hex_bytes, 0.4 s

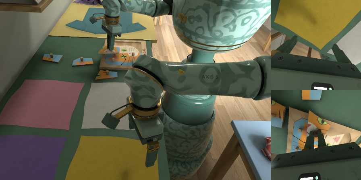R -97 484 884, -8 100 -4, -52 0 85, 12. L 37 443 313, 1 100 0, -35 0 94, 110. Base. Camera 1307, 3 65 76, 100 -5 0

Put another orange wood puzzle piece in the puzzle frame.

55F8F87D2800800800EFB800800800800800800000800800800
